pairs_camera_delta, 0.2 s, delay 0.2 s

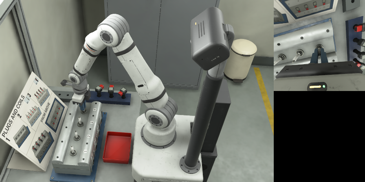R -277 82 1578, -2 70 71, 24 -69 68, 9. Base. Camera 1341, 2 -70 -71

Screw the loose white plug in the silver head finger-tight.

position x=+0 y=-1 z=-3 rotation rx=+0.0 ry=+0.1 rz=+0.1 grip=+11 | base forward=+0 left=+0 turn_left=+0.0
